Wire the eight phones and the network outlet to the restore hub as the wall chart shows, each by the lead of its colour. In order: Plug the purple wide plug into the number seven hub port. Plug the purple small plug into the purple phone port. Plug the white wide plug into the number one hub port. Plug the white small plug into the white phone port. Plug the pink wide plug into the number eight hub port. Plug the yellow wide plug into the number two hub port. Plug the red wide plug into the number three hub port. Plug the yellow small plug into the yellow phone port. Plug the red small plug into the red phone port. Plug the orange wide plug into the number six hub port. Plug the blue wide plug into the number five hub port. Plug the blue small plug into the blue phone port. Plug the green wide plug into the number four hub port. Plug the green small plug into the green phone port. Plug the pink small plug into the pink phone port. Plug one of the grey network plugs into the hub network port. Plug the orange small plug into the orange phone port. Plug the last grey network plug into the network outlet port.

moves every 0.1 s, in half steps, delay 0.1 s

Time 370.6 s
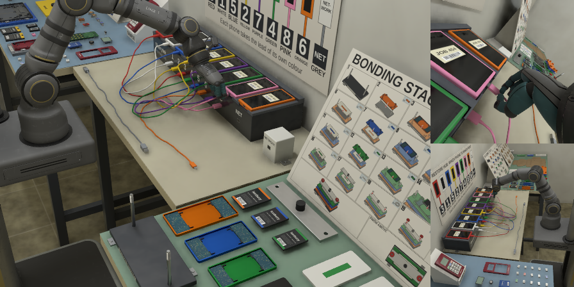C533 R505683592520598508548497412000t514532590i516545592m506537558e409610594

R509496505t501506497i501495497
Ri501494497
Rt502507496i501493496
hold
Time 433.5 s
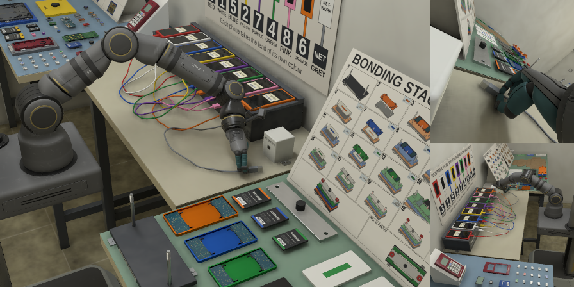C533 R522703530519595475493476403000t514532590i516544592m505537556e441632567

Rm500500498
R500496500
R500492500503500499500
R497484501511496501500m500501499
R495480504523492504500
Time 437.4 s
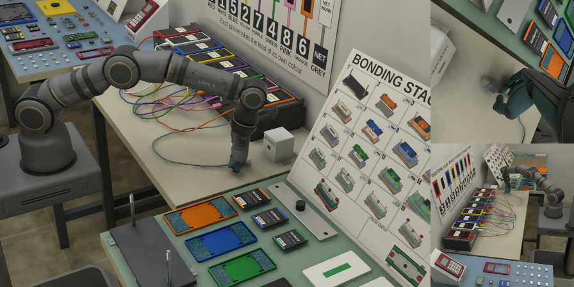C533 R514700539474577558495559420003t515528590i515551591m505536558e448635541

R499498502463486463500i500502500m500500502
R499498502456486455500e437420543
R497498501452488450500m500500501
R497498501450490449500
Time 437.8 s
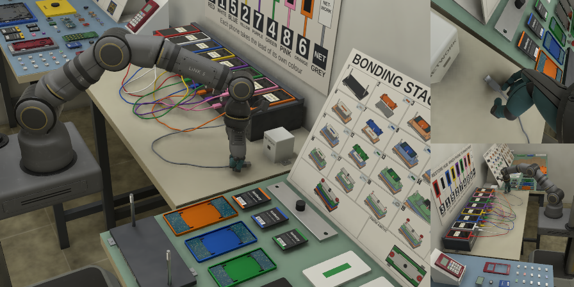C533 R514700538485589542510544411011t514523591i515556592m505536562e441625547

R496498503456494452500
R498500503463496459500
R499500502475498470500
R500500500483500481500
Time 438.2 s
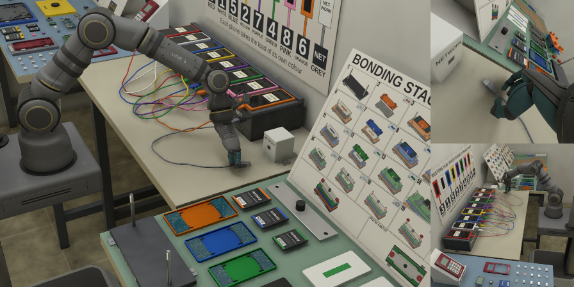C533 R515700537513598515523512403011t514522591i515556592m505536562e429615556

hold
hold
hold
hold
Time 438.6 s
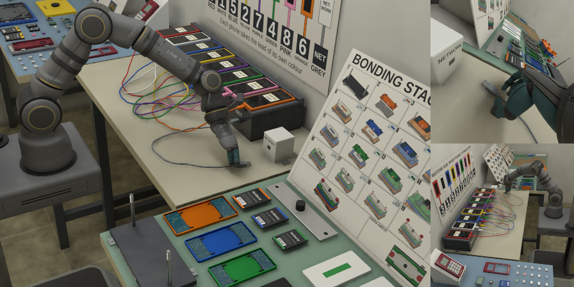C533 R515700537519598510523505403011t514522591i515556592m505536562e429615558

R502508497500504500500t500502499i500498500
R502516492500506500500t501508497i501492497m500500498
R502520492500506500500t500502499i500498499m500500499
R503518495t501508497i501493497m500500498
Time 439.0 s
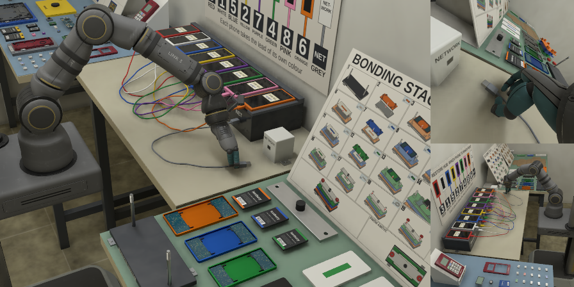C533 R515702536519598509521505402004t515527589i515552590m505536561e430616558

R501512498t500498501i500502502m500500501
Rt500501500i500498500m500500501
Rt499496502i499504502
hold
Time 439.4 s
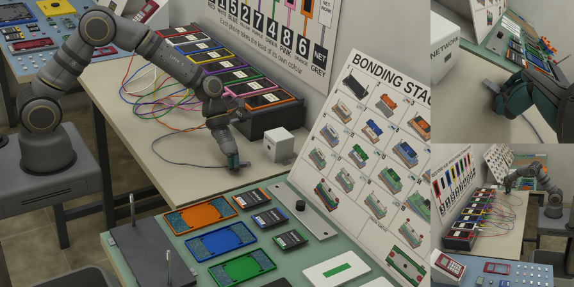C533 R515704536519598509520505402004t515527590i515551591m505536562e431617559

hold
R500502500t500505500i500496500
Rt500505500
Ri500495500
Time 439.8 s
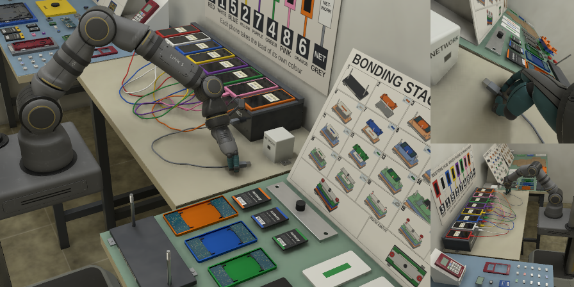C533 R515704536519598509520505402004t514528590i515552592m505536562e431617559

Rt500503500i500495500
Ri500495500
Rt500502500i501495500
Rt500499500i500499500
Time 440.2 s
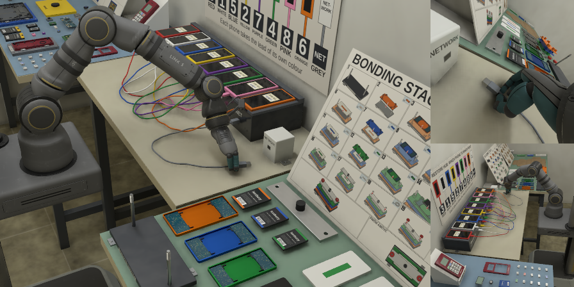C533 R515704536519598509520505402000t515531591i515547592m505536562e431617559

Rt501507496i502492496m500500499
Rt502515491i503485490m500500497
Rt503520486i504481485
R501500498t503518488i503484487m500500497
